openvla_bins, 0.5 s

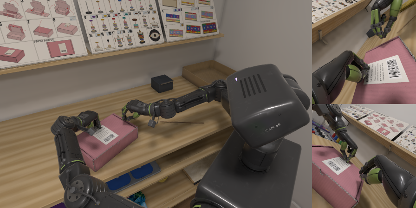R -144 67 930, -57 54 63, -74 -66 -11, 0, tips 15 42 124, 24 52 125, 6 51 125, -10 40 66, -21 39 60. L -282 111 934, 9 56 83, -29 81 -51, 0, tips 16 -47 119, 27 -51 126, 5 -39 119, -10 -42 60, -21 -40 55. Base. Camera 1466, 2 -82 -57

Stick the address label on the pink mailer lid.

103 131 161 119 124 88 0 128 128 128 128 127 129 128 127 129 128 128 124 128 129 124 128 128 128 128 128 128 0 128 128 128 128 128 128 127 128 128 128 128 128 128 128 128 128 128 128
